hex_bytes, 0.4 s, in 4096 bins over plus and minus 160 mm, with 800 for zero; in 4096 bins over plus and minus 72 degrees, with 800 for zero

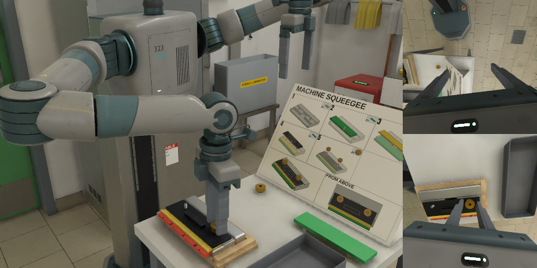R 24 514 700, 0 100 0, 38 0 -93, 39. L 279 283 1145, 0 100 0, 66 0 75, 128. Base. Camera 579, -1 39 92, 100 2 0

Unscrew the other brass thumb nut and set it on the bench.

8047F88057FD804D2EB2B800800800800800800000800800800
